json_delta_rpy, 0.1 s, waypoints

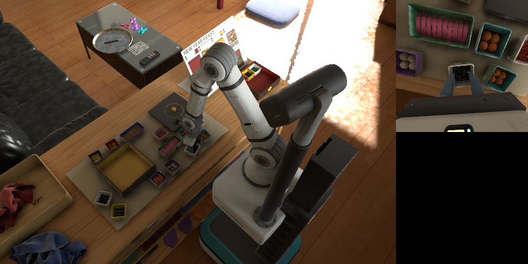R 391 83 50, 1 0 -100, 35 -94 0, 34. Base. Camera -212 643 1308, 42 -41 -81, -70 -71 0

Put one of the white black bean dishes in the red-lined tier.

{"arm": {"position": {"x": 0.4, "y": 0.5, "z": -0.4}, "rotation": {"roll": -0.3, "pitch": 0.3, "yaw": 0.1}, "grip": 0.34}, "base": {"forward": 0.7, "left": 0.0, "turn_left": 0.0}}
